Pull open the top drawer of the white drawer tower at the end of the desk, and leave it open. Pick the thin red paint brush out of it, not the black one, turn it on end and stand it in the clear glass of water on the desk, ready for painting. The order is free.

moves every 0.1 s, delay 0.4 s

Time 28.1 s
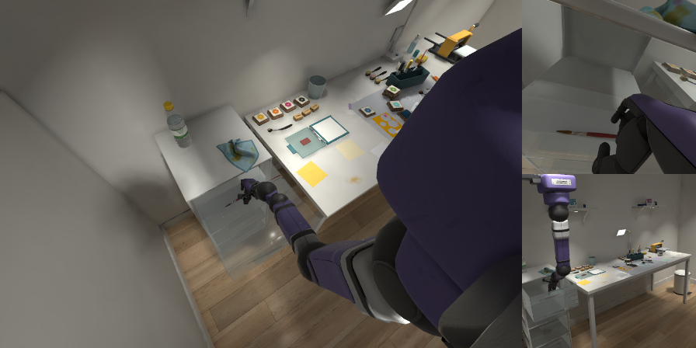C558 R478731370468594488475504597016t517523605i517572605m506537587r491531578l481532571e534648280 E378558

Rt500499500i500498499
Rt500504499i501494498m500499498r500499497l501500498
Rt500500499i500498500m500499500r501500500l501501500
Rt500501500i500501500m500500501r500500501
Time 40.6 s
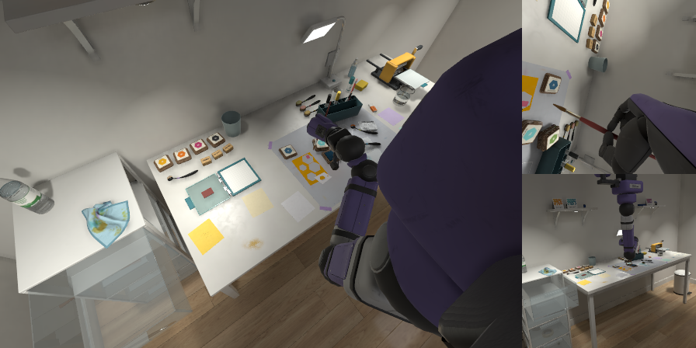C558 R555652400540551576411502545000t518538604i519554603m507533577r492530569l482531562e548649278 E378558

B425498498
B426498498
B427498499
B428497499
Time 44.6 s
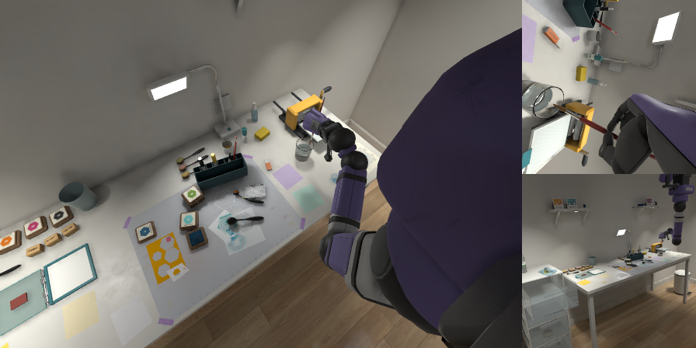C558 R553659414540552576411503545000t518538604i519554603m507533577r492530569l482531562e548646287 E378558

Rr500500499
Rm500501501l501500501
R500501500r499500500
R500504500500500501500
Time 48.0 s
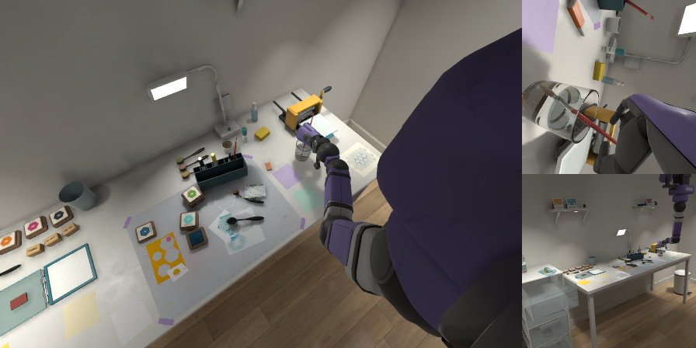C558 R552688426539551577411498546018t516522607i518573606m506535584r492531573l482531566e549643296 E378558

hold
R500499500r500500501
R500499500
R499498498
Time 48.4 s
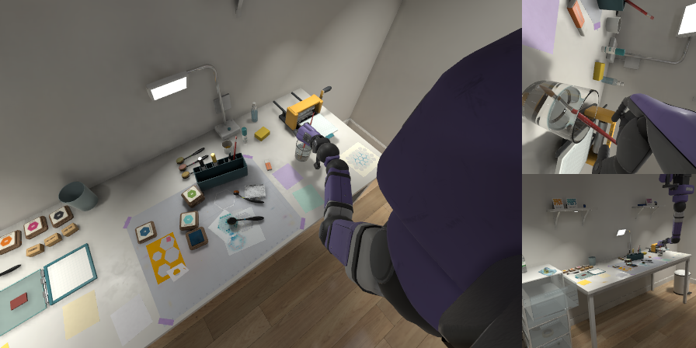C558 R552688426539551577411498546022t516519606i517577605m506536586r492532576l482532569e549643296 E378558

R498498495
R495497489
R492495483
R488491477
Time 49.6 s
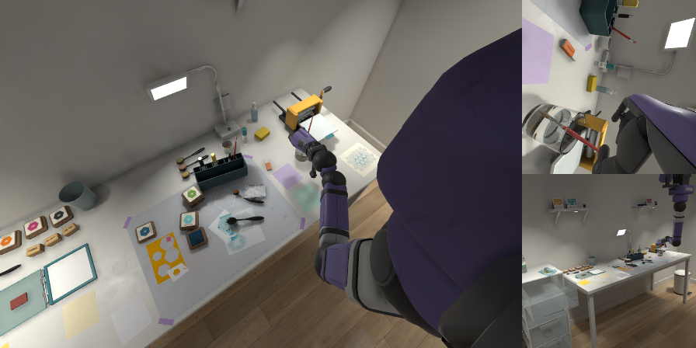C558 R544679409539551577411498546022t516519606i517577605m506536586r492532578l482532570e544649277 E378558

hold
hold
hold
hold
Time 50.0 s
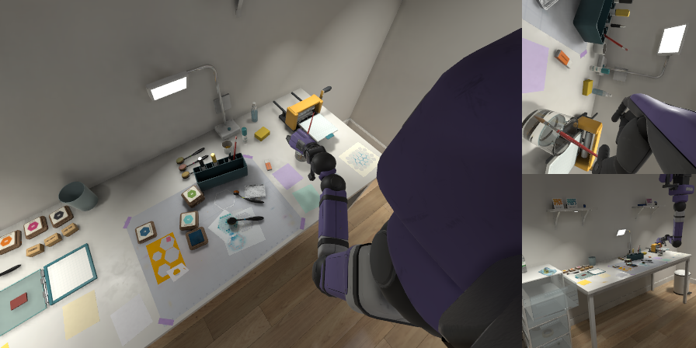C558 R541675404539551577411498546022t516519606i517577605m506536586r492532578l482532570e543650272 E378558

hold
hold
hold
hold
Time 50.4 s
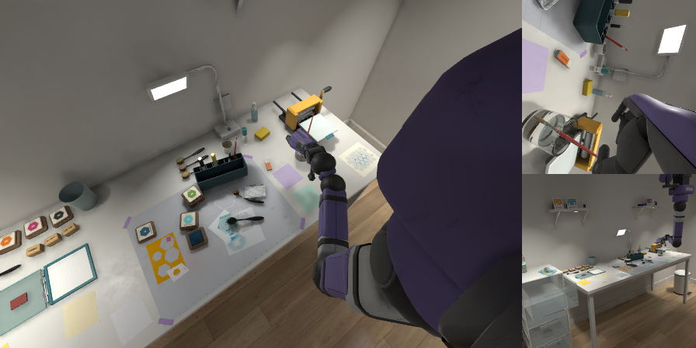C558 R541674404539551577411498546022t516519606i517577605m506536586r492532578l482532570e543650272 E378558

hold
hold
hold
hold
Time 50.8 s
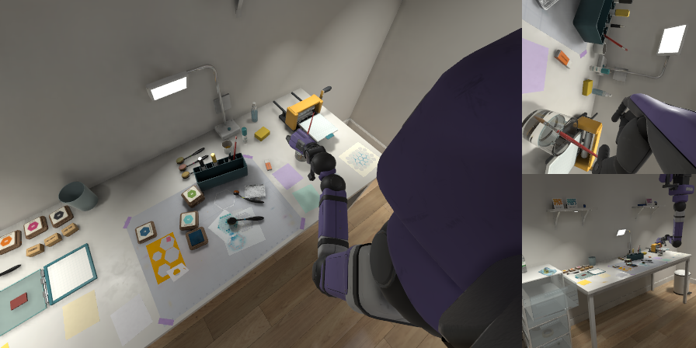C558 R541674404539551577411498546022t516519606i517577605m506536586r492532578l482532570e543650272 E378558

done
